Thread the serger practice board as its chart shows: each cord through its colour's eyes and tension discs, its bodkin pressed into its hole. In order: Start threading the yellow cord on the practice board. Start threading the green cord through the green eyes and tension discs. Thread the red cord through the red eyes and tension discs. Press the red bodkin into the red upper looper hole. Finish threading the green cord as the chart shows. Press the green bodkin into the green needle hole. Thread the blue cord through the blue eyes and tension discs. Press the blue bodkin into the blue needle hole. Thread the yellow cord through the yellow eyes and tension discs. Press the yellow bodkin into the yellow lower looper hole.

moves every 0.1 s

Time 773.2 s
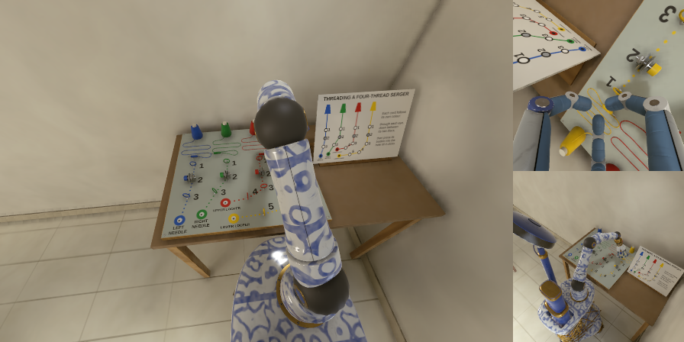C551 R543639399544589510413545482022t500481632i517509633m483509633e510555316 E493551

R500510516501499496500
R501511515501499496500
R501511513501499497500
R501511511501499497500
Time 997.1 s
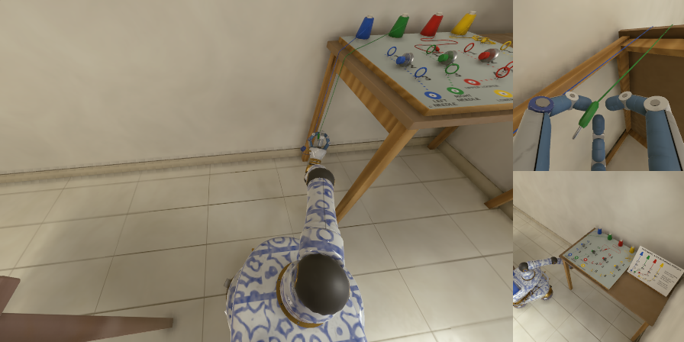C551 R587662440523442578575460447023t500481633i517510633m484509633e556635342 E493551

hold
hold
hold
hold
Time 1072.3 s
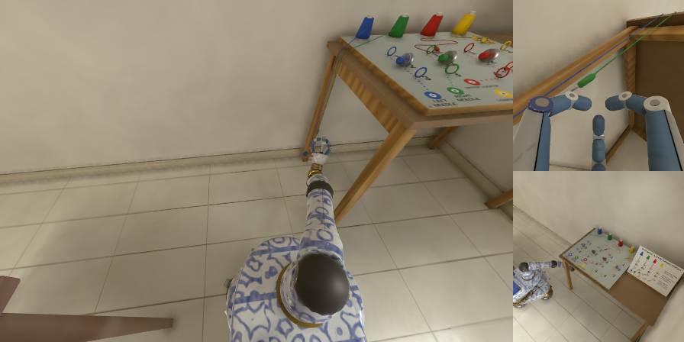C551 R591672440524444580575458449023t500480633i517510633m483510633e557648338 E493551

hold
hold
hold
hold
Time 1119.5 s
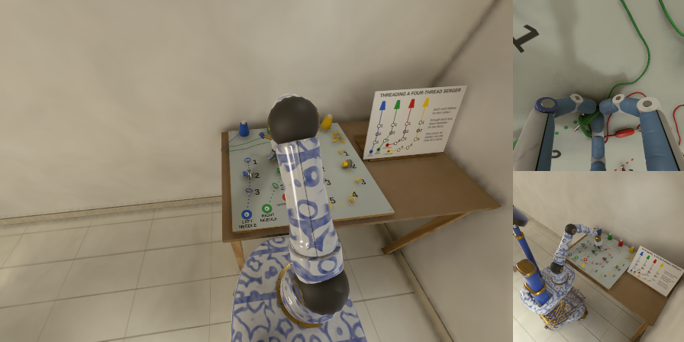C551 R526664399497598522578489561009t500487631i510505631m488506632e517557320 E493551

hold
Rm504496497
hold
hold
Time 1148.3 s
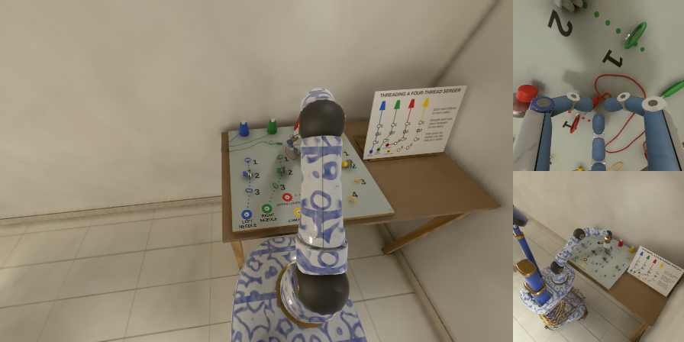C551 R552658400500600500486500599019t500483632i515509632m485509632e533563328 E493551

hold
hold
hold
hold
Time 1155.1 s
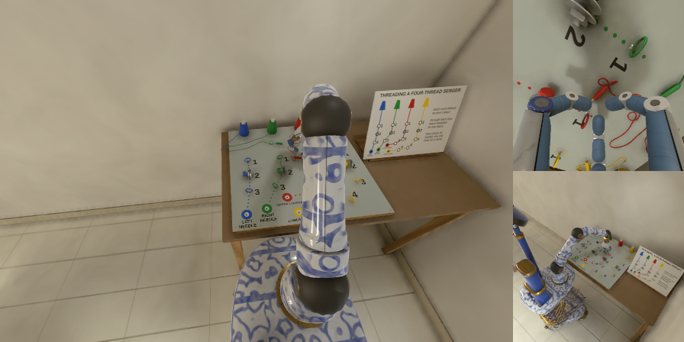C551 R551655396499600500488500599023t500481632i517510633m483510632e533558324 E493551

R490496509500518506500
R487497512500523508500
R486499514499526508500
R486500514498527509500
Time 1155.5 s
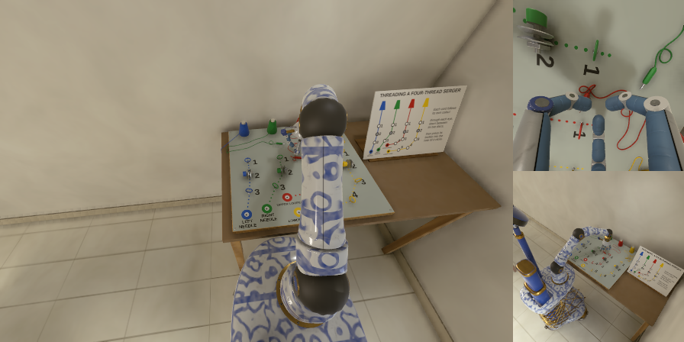C551 R545654401489599501524502597023t500481632i517510633m483510632e533561327 E493551

R485501514497527509500
R485501514496526509500
R485501514496526509500
R486501514495526510500
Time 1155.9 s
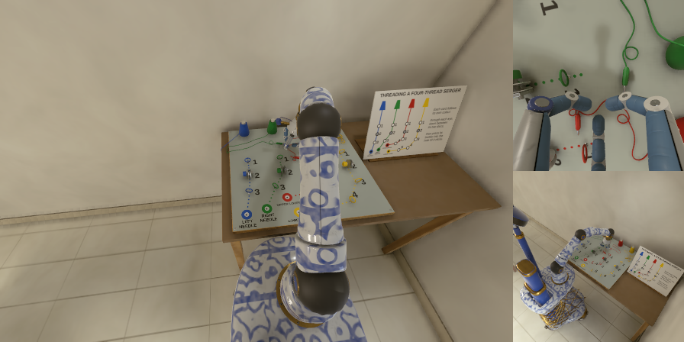C551 R538654407476597502560513579023t500481632i517510633m483510632e534567331 E493551

R486501514494526510500
R486502514493526509500
R485502514492525509500
R485502514492525510500
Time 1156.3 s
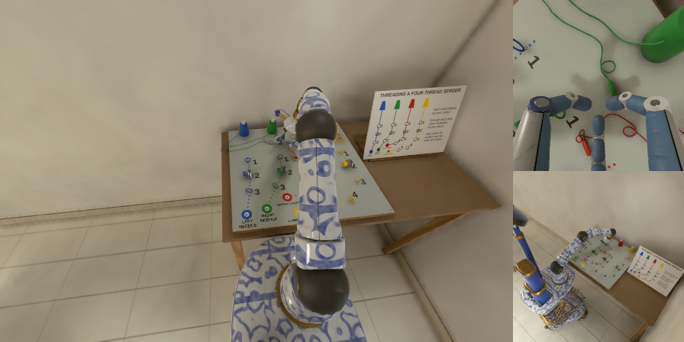C551 R531655414464593503582530548023t500481632i517510633m483510632e535574336 E493551

R485502514491525510500
R485501514490525510500
R485502514489524510500
R486502513489523510500
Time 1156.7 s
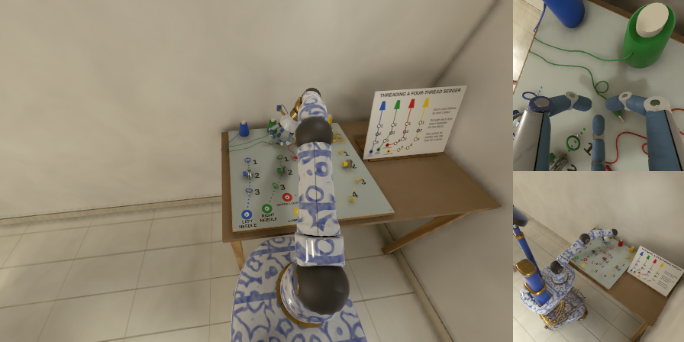C551 R524656420452588504588547509023t500481632i517510633m483510632e536582340 E493551

R488502512490520509500
R493501507494512505500
hold
hold
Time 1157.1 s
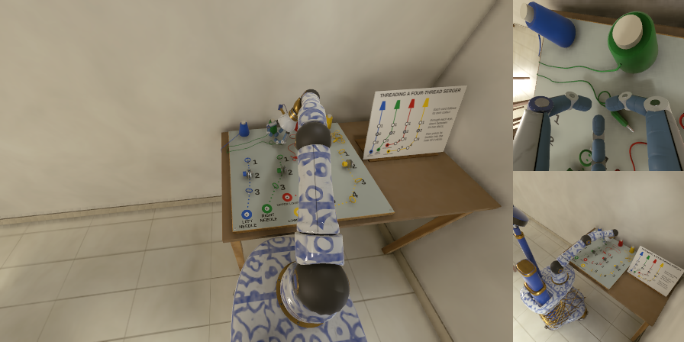C551 R522656423448585505585553492023t500481632i517510633m483510632e538587342 E493551

R500500500
hold
hold
hold
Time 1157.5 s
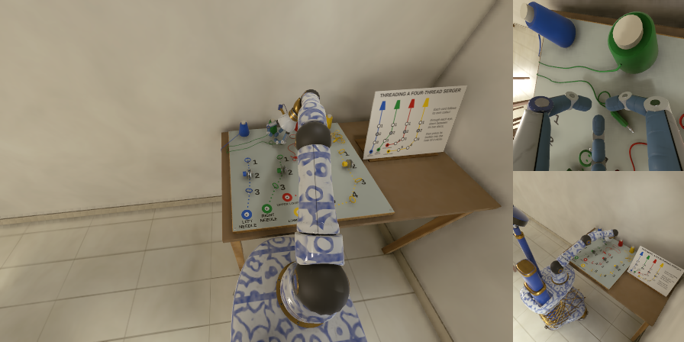C551 R522656423448585505585553493023t500481632i517510633m483510632e538587342 E493551

hold
hold
hold
hold
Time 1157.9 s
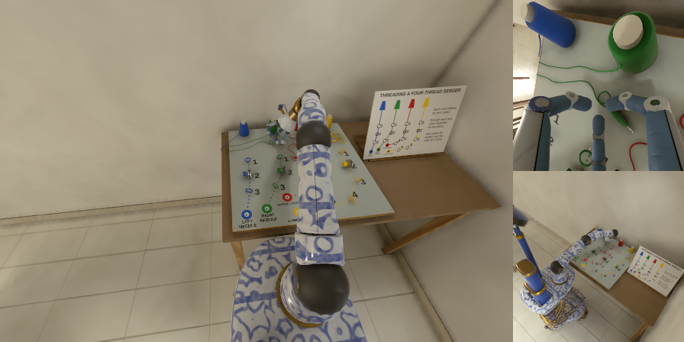C551 R522656423448585505585553493023t500481632i517510633m483510632e538587342 E493551

hold
hold
hold
hold
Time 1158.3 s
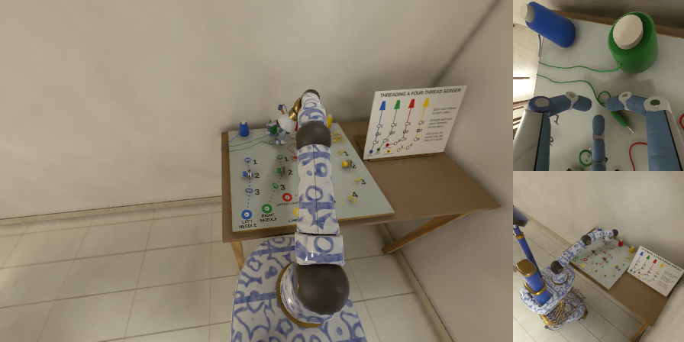C551 R522656423448585505585553493023t500481632i517510633m483510632e538587342 E493551

hold
R504502498500503500500
R509505496500505500500
R510508495500504500500
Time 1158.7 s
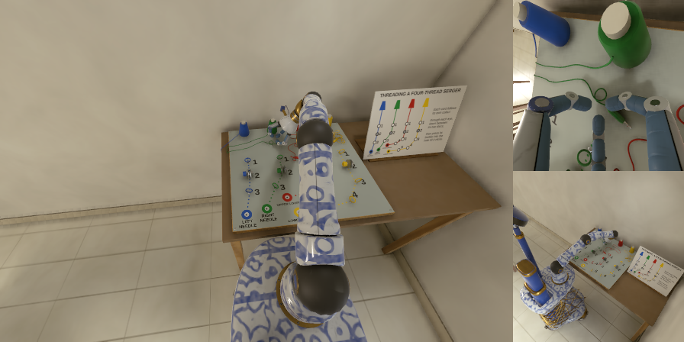C551 R524658422448585507584553489023t500481632i517510633m483510632e538584341 E493551

R509511495
R507511497e499502501
R505510498
R502508499500500500500
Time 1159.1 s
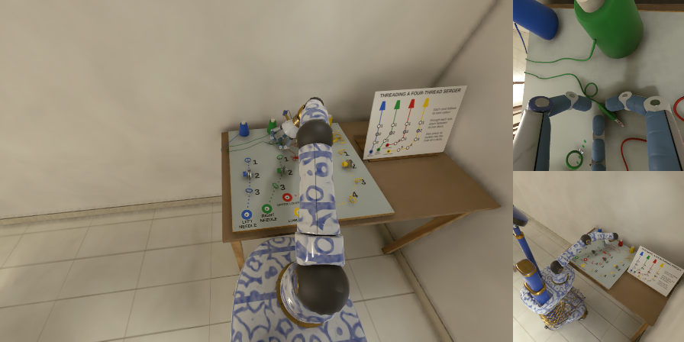C551 R527662420448585507584553488023t500481632i517510633m483510632e538585341 E493551

R500506499
hold
R500501500
hold
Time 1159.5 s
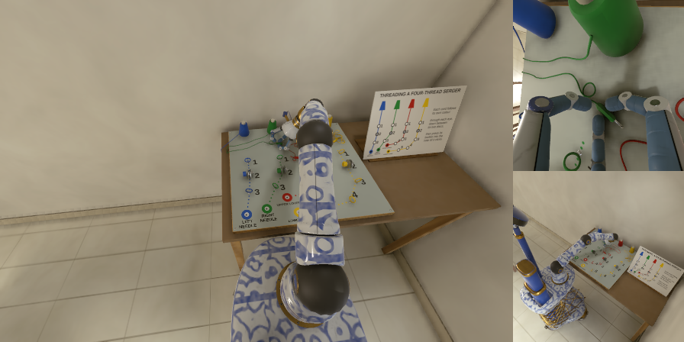C551 R527663420448585507584553488023t500481632i517510632m483509632e538585341 E493551

hold
Rm500500501
Ri500500501
hold
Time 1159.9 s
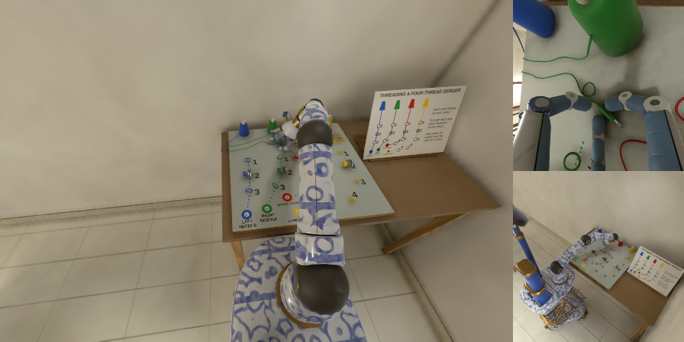C551 R527663420448585507584553488022t500481632i517509632m483509632e538585341 E493551

R500500500t500505500i496498500m504499500
Rm505498500
Ri495498500
Rt500504500i496498500m504498500
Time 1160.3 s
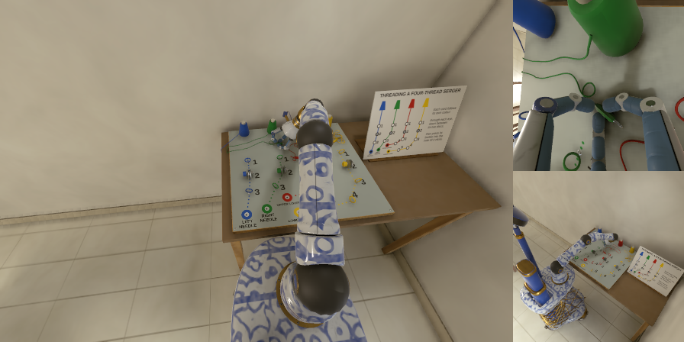C551 R527663420448585507584553488013t500485632i513507633m488507633e538585341 E493551

Rt500501500i498499499m502499499
Rt500500499
Rt500501499i497499498m503499498
hold
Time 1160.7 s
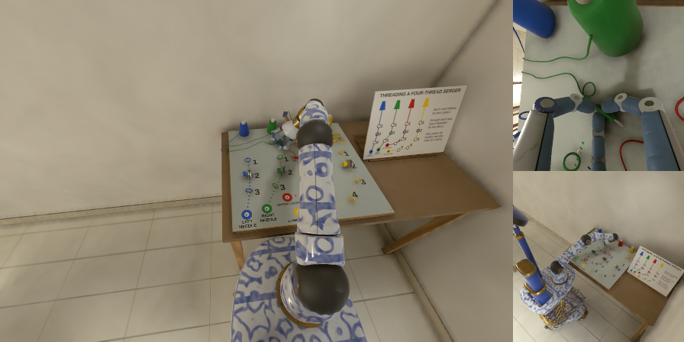C551 R527663420448585508584553488011t500487631i512507632m488506632e538585341 E493551

Rm503499499
hold
hold
hold
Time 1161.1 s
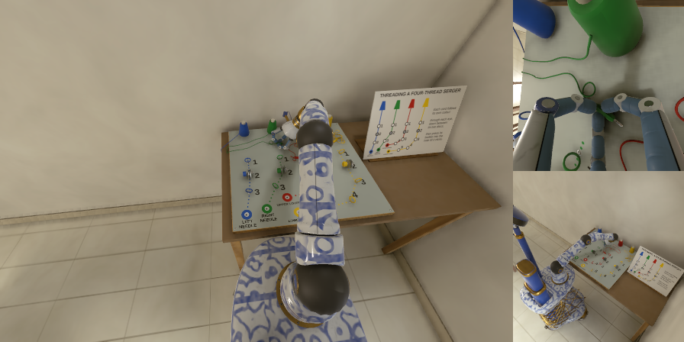C551 R527663420448585508584553488010t500488631i512506632m489506633e538585341 E493551

hold
hold
hold
hold
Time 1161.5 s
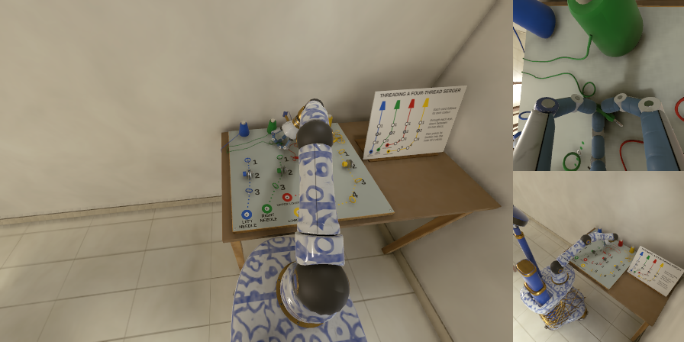C551 R527663420448585508584553488010t500488631i512506632m489506633e538585341 E493551

R500495500
R501490500501499500500
R502488500504495498500
R502489500507491497500
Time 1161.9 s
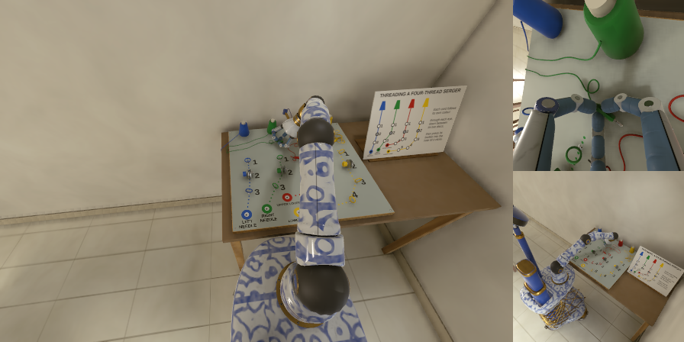C551 R527660420449585508585552495010t500488631i512506632m489506633e538583340 E493551

R501490500509488496500
R501492500510486495500
R500493499510485495500
R500494499509485495500
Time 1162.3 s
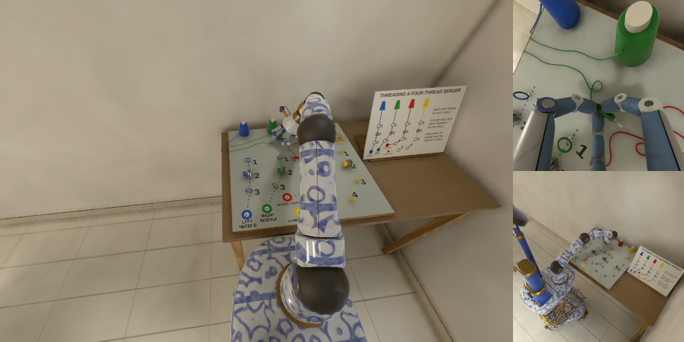C551 R528657420453588511587545520010t500488631i512506632m489506633e537579338 E493551

R500493499509485495500
R500494499510485494500
R501495499510485494500
R501494499509485494500
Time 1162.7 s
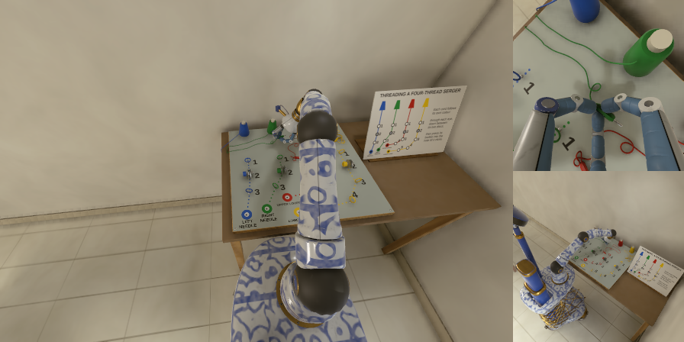C551 R528654420458590513583532546010t500488631i512506632m489506633e536575336 E493551

R501495498508485494500
R500494498508485494500
R500495499508485494500
R500495499509485494500
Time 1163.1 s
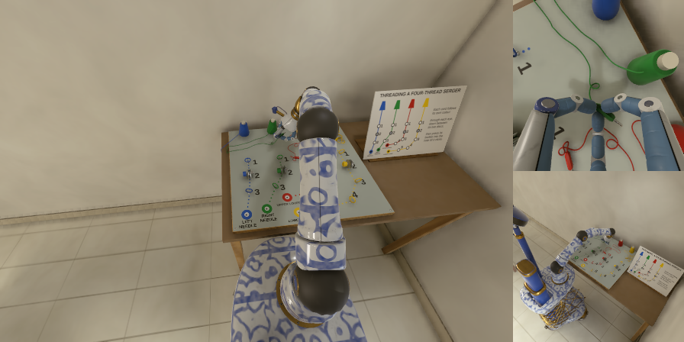C551 R528652419463591515572518567010t500488631i512506632m489506633e535571334 E493551

R500495499508485494500
R501495499508485494500
R500495500508485494500
R500496499507485494500
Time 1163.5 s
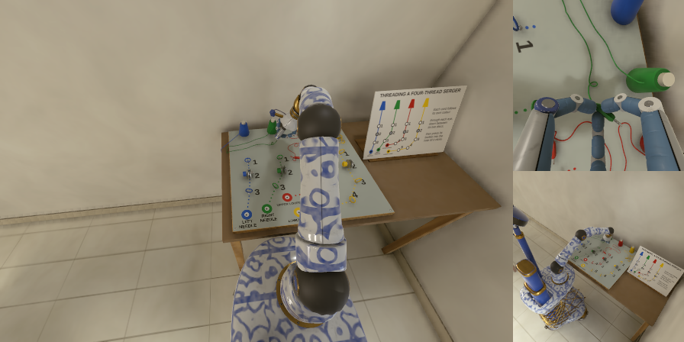C551 R528650419467593518555503583010t500488631i512506632m489506633e534568332 E493551

R500496499507485493500
R501495500507484493500
R501495500506484493500
R501496501506485493500
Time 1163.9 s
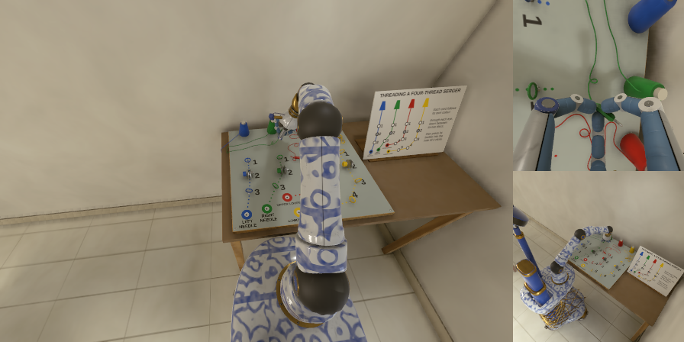C551 R529648419472594520533490594010t500488631i512506632m489506633e533566330 E493551

R500496501507485493500
R500495500507484493500
R501495500506484493500
R501495502505485493500
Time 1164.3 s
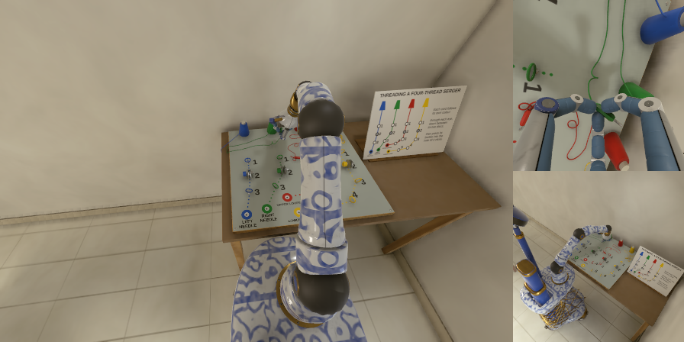C551 R529646419477594523508478597010t500488631i512506632m489506633e533563328 E493551

R501496502505485492500
R500496502506484492500
R500496502505484493500
R501497502505484492500
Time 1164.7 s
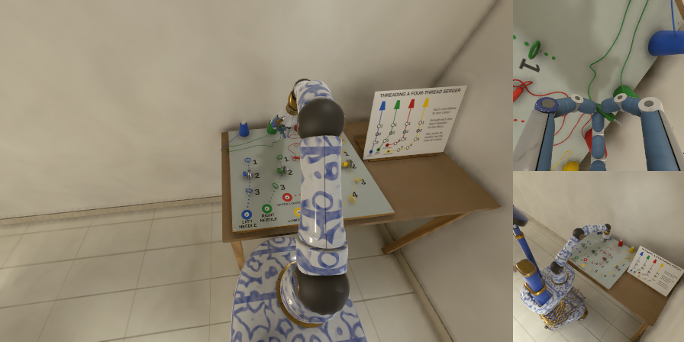C551 R530645421482595525482471594010t500488631i512506632m489506633e532562327 E493551

R501497502505484492500
R500497502504485492500
R500498503504485492500
R500499502504485492500e495499498
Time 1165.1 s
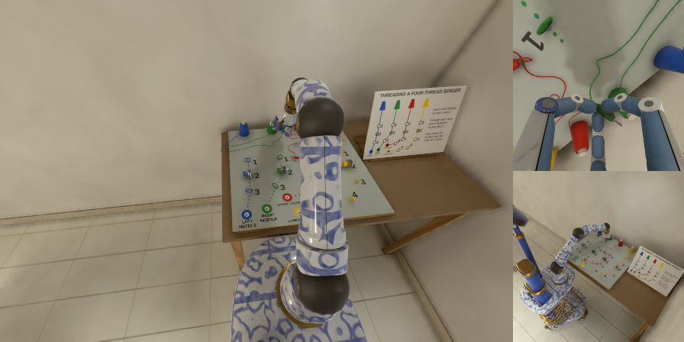C551 R530644422487595528456469585010t500488631i512506632m489506633e532561327 E493551

R500499501503491495500
hold
R500500500500500500500
hold
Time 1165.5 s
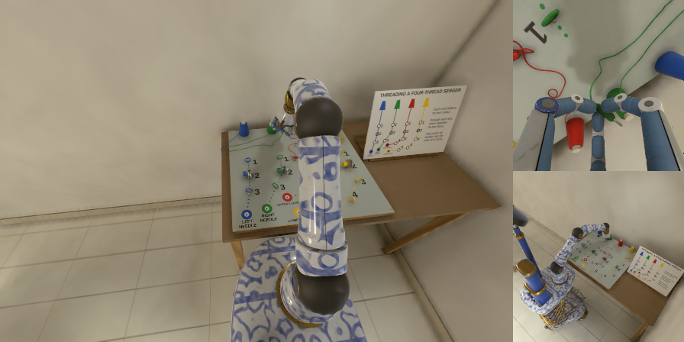C551 R530644422488595529451469582010t500488631i512506632m489506633e531561326 E493551

hold
R500500500501493497500
R500500501503486493500
R500501501504484491500
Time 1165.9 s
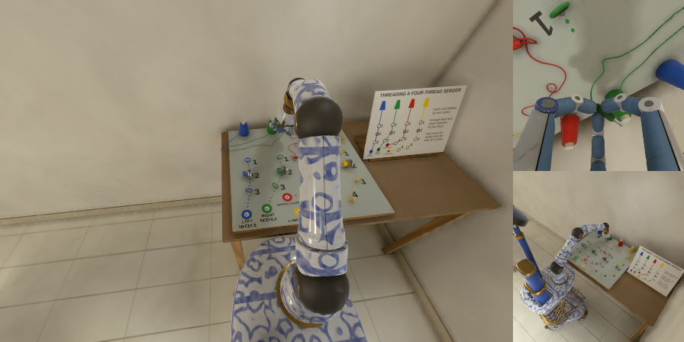C551 R530644422490595530439471573010t500488631i512506632m489506633e531561326 E493551

R500501501503484491500
R500502501503485491500
R499503500503485491500
R498503500502484491500
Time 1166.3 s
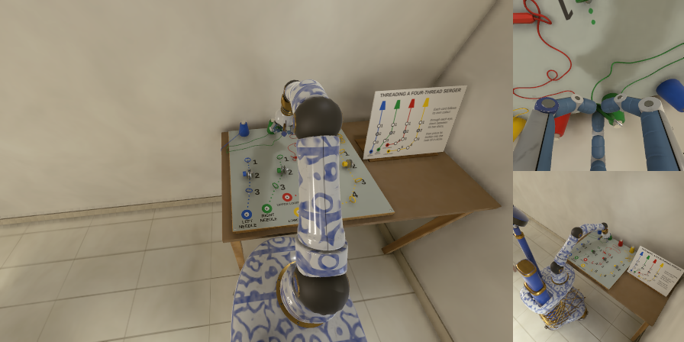C551 R530645423496595532420478555010t500488631i512506632m489506633e530560325 E493551

R499503500502484491500
R499504500502484491500
R498504500502484491500
R498505499502485491500
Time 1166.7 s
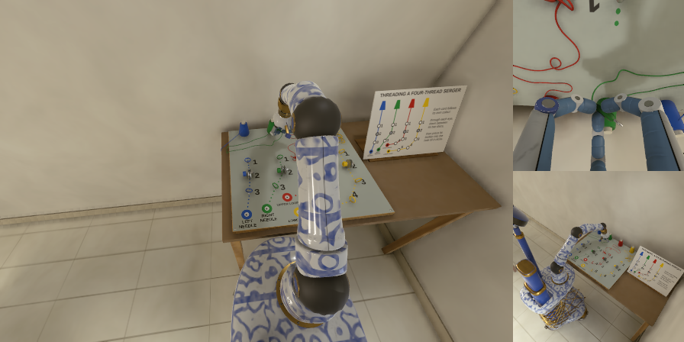C551 R530647423500594534406489533010t500488631i512506632m489506633e529560325 E493551

R498505499502485491500
R499505499502485490500
R499506499501485490500
R498506499501485490500
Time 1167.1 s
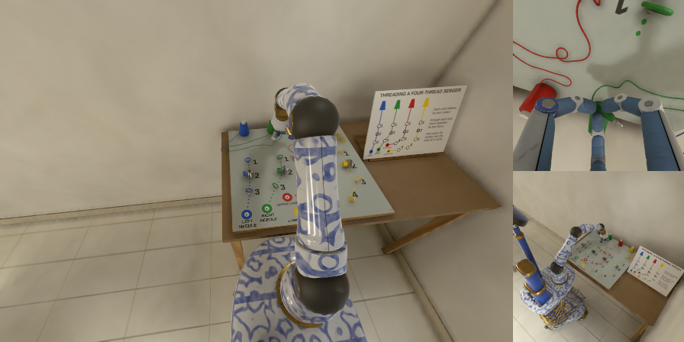C551 R529650422506593537401502510010t500488631i512506632m489506633e528559325 E493551

R498506498501484490500
R498505499500484490500
R498505498500485490500
R497505498500485490500
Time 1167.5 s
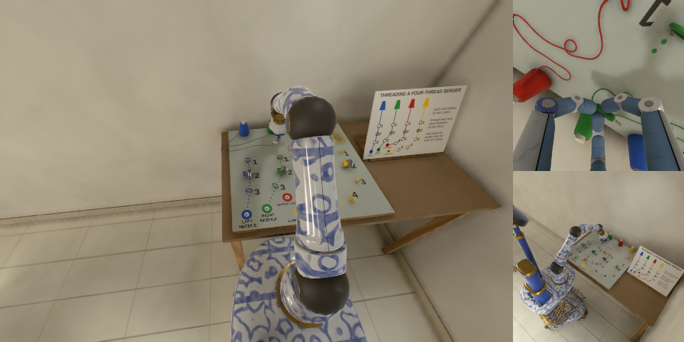C551 R528652422511591539403517486010t500488631i512506632m489506633e526559324 E493551

R498504498500485490500
R498505498500485490500
R497504498500485490500
R497504498499485489500
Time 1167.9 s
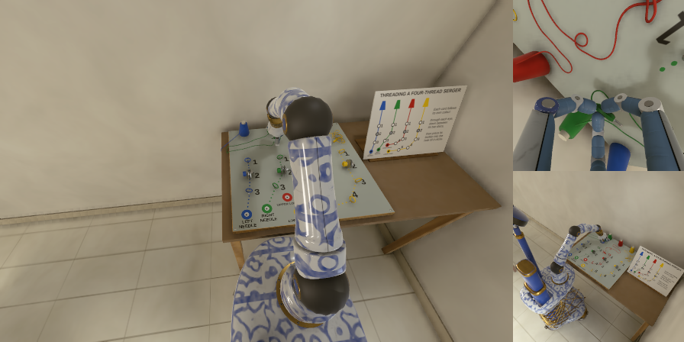C551 R527654421515590541412531464010t500488631i512506632m489506633e524559324 E493551

R498504498499486489500
R498504498499486489500
R498504497499485489500
R498505497498485489500
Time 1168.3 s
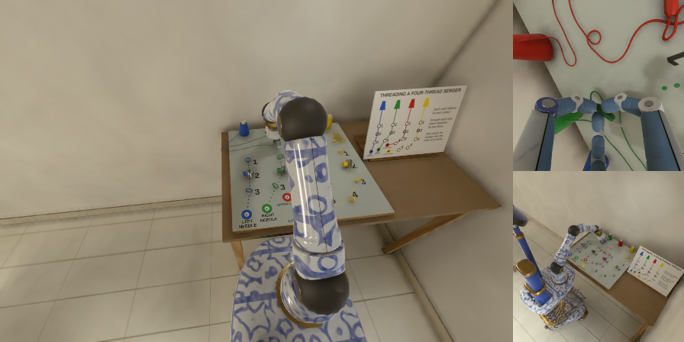C551 R527656420520588543429544445010t500488631i512506632m489506633e522559324 E493551

R497504497498486489500
R497504496498486489500
R497505496498486489500
R495507495498488491500
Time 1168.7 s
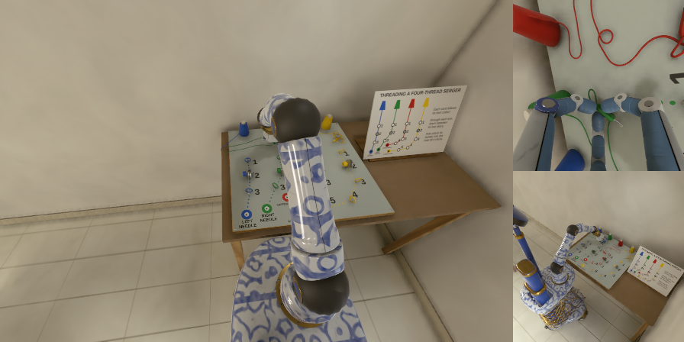C551 R525658419525586545451551430010t500488631i512506632m489506633e519559323 E493551

R495509493498491493500
R496509493499495496500
R496508494e489501499
R497505497e492501499
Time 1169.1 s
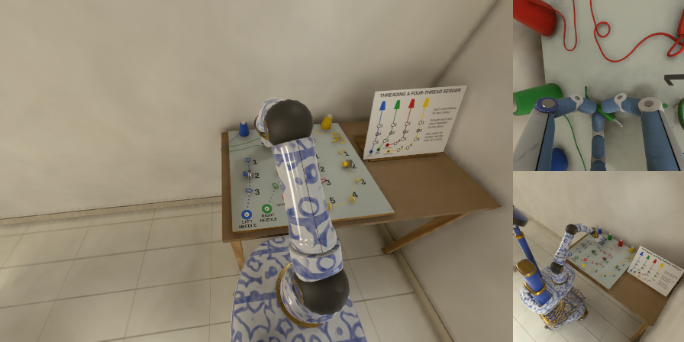C551 R523662416526585546458553426010t500488631i512506632m489506633e515560323 E493551

hold
hold
hold
hold
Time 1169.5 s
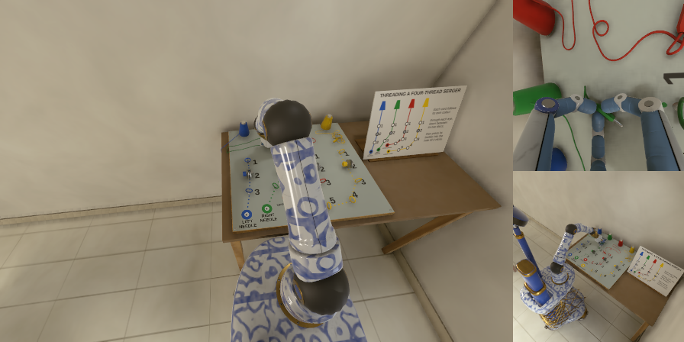C551 R523662416526585546458553426010t500488631i512506632m489506633e514560323 E493551

hold
hold
hold
hold
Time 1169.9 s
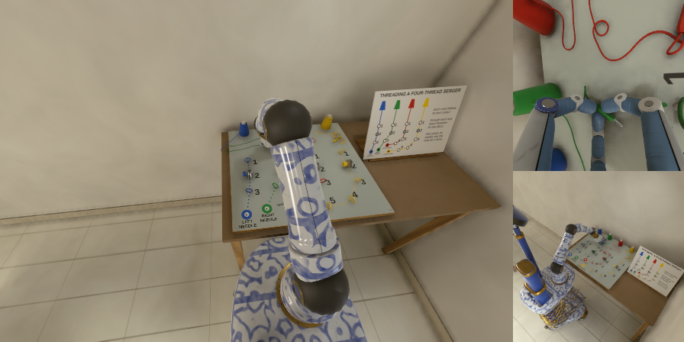C551 R523662416526585546458553426010t500488631i512506632m489506633e514560323 E493551

hold
hold
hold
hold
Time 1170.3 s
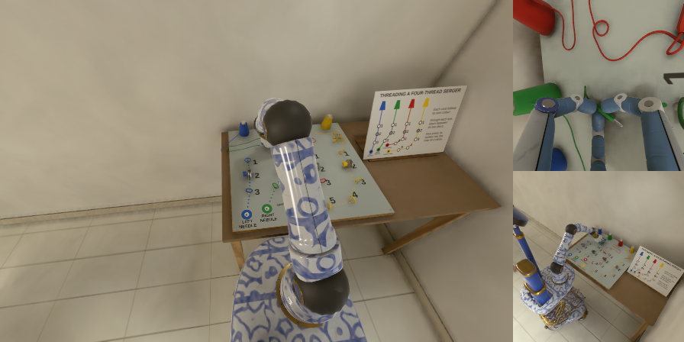C551 R523662416526585546458553426010t500488631i512506632m489506633e514560323 E493551

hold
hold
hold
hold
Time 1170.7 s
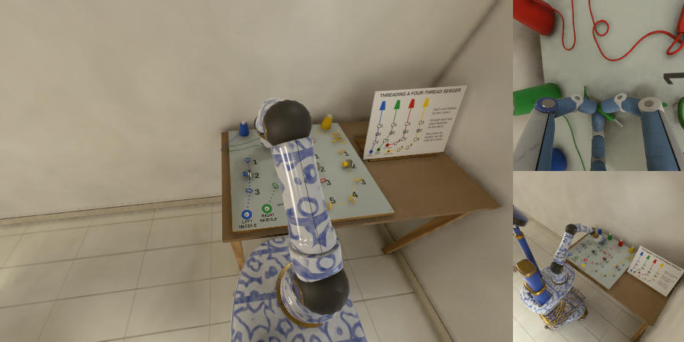C551 R523662416526585546458553426010t500488631i512506632m489506633e514560323 E493551

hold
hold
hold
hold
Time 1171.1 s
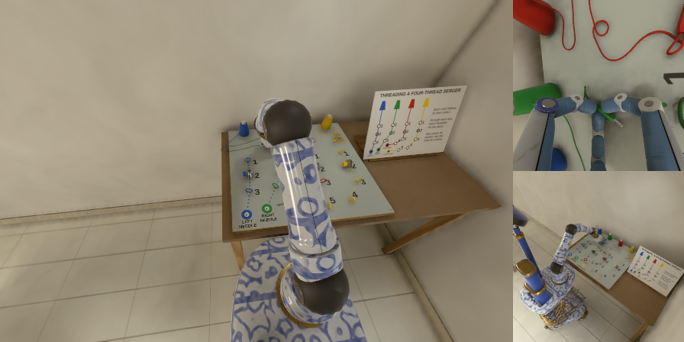C551 R523662416526585546458553426010t500488631i512506632m489506633e514560323 E493551

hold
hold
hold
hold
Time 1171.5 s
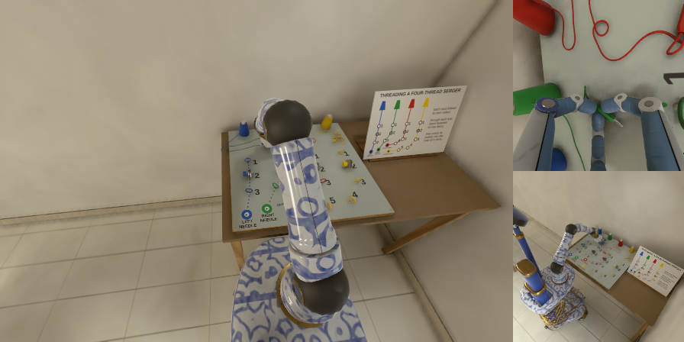C551 R523662416526585546458553426010t500488631i512506632m489506633e514560323 E493551

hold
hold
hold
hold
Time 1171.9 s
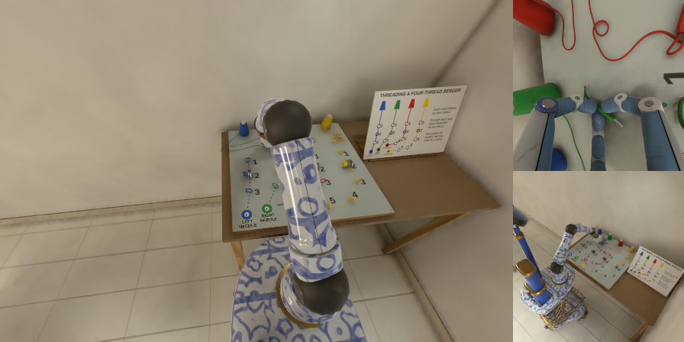C551 R523662416526585546458553426010t500488631i512506632m489506633e514560323 E493551

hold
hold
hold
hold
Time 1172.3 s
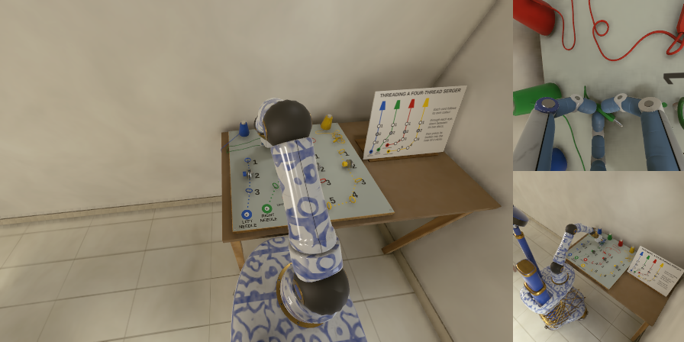C551 R523662416526585546458553426010t500488631i512506632m489506633e514560323 E493551

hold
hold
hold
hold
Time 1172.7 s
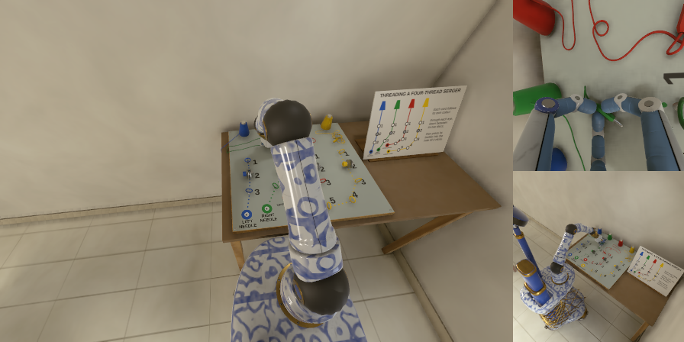C551 R523662416526585546458553426010t500488631i512506632m489506633e514560323 E493551

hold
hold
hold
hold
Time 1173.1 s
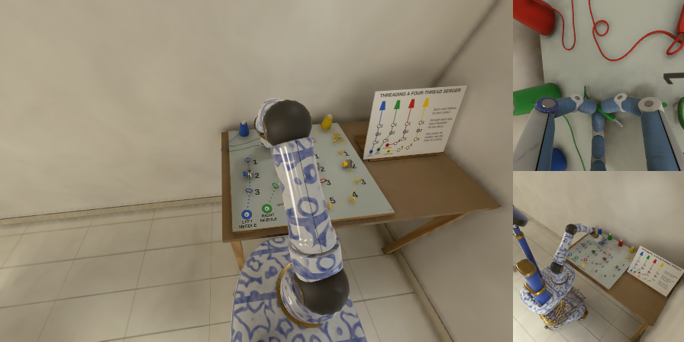C551 R523662416526585546458553426010t500488631i512506632m489506633e514560323 E493551

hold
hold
R502496499497496500500
R504493498495492500500
